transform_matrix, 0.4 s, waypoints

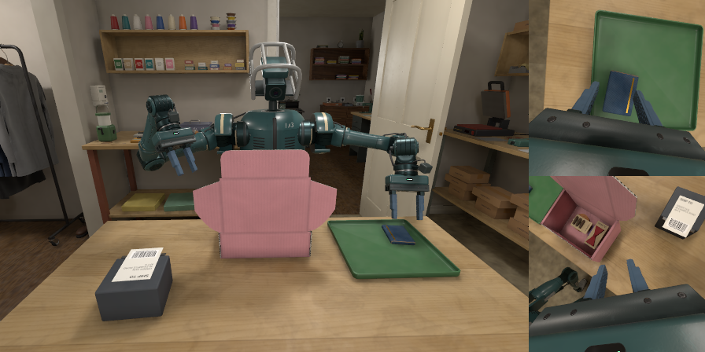R 480 -284 1057, 38 38 -84, 70 -71 -1, 36. L 532 371 918, 45 -7 -89, -15 -99 0, 61. Base. Camera 1244 -84 1303, -94 4 -33, 4 100 0
right matrix: 0.602 0.704 0.377 0.480 0.592 -0.710 0.381 -0.284 0.536 -0.006 -0.844 1.057; gripper: 0.036
left matrix: 0.882 -0.150 0.447 0.532 -0.134 -0.989 -0.066 0.371 0.452 -0.002 -0.892 0.918; gripper: 0.061
base: 0.000 0.000 0.000

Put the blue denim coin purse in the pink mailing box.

left matrix: 0.882 -0.150 0.447 0.532 -0.134 -0.989 -0.066 0.371 0.452 -0.001 -0.892 0.919; gripper: 0.088
